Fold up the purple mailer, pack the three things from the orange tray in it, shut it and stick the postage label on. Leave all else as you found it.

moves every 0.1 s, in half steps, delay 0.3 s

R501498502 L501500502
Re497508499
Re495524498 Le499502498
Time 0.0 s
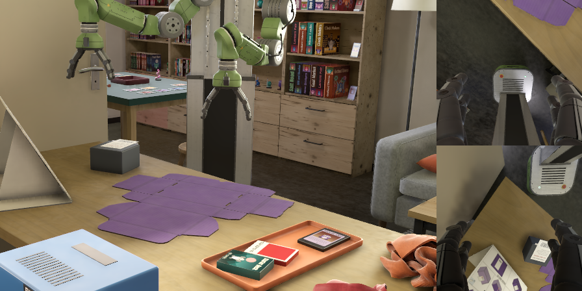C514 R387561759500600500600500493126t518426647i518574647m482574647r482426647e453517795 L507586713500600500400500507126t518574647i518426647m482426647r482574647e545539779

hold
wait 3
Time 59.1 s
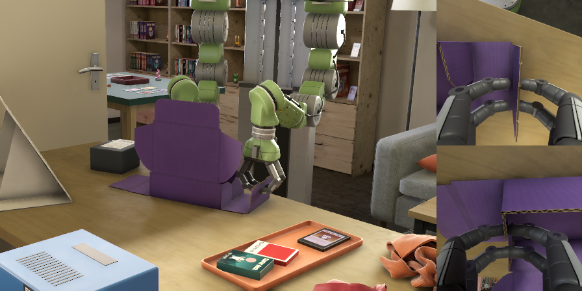C514 R463618647483592465589499454000t518490630i518504629m482506628r482495629e488591737 L528618614495600503589505454009t519519630i518494630m482494630r482519631e564574678

L473460509
Re502508504 L468464511e486466504
Re501510502 L463470515e485464506
Re501510502 L459476517e485468506
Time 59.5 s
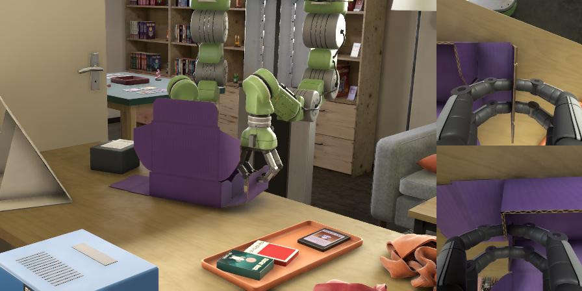C514 R463618647483592465589499454000t518490630i518504629m482506628r482495629e488591737 L526610615500600501589501454000t519512628i518498627m482498627r482513628e562570678

Re501510502 L458480520e483478507
Re501510502 L456484520e483482505
Re501510502 L455490521500502500500e483484505
L455496521e483488505
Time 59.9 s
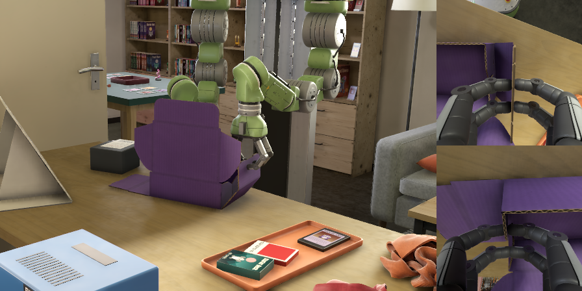C514 R463618647483592465589499454000t518490630i518504629m482506628r482495629e488592737 L519603618500600501589500454000t519513628i518498627m482498627r482513628e560563679

L462500518e484494504
L478502509
hold
hold
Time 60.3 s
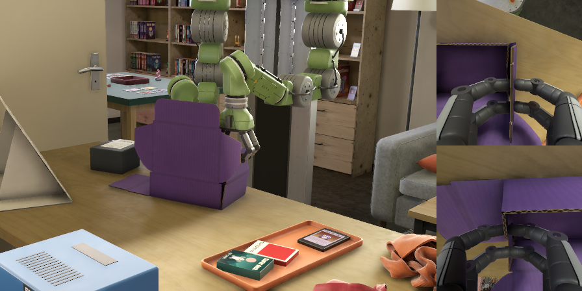C514 R463618647483592465589499455000t518490630i518504629m482506628r482495629e488593737 L511601622501600500589499453000t519512628i518497627m482498627r482514628e556559680

L499502498t500493496i500511492m500511492r500488493
L503502497503500503500t500499500i500502500m500502500r500498500
L507502495504500505500t500501500i500499500m500499500r500501500
L510500494502500506500t500502500m500498500r500501500
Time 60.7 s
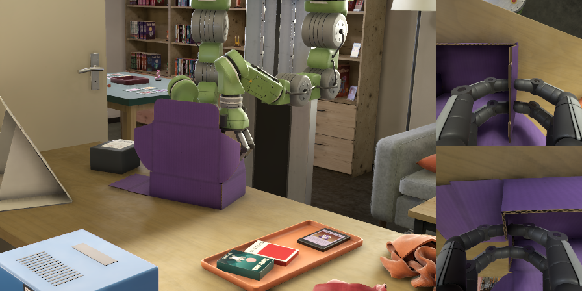C514 R463618647483592465589499455000t518490630i518504629m482506628r482495629e488592737 L509600623501600500589499454000t519513628i518497628m482498627r482514628e555559680

L515500489502500506500t500502499i500498499m500498499r500502499
L524496486506500508500t500503499i500498499m500498499r500502499
L548494474508500514500t500508502i500487501m500487501r500508501
L570490460510500520500t500513503i500480502m500480502r500515501
